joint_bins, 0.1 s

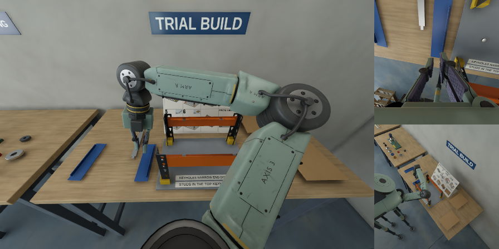R joints 50 116 -69 120 -49 86 70, 548 156 155, -10 16 -98, 9 -98 -17, 14. Torso joints 615. Base. Head -2 40. Camera 241 -2 505, 77 -2 -64, -3 -100 0

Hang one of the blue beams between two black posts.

120 119 123 133 112 133 144 30 128 128 128 128 128 128
